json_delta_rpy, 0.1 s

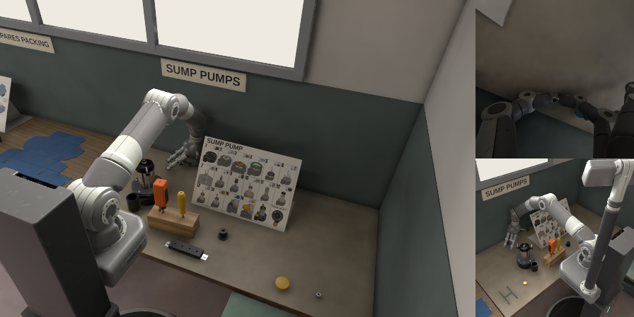R 768 87 5, 5 15 -99, -56 83 9, 14, tips 0 -21 158, 30 125 157, 0 16 160, -30 122 159. Base. Camera -397 -571 1029, 76 28 -59, 37 -93 4

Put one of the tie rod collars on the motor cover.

{"arm": {"grip": 0.07, "thumb": {"thumb_x": 0.0, "thumb_y": -1.9, "thumb_z": 1.2}, "middle": {"middle_x": 0.0, "middle_y": 2.6, "middle_z": 0.1}}}
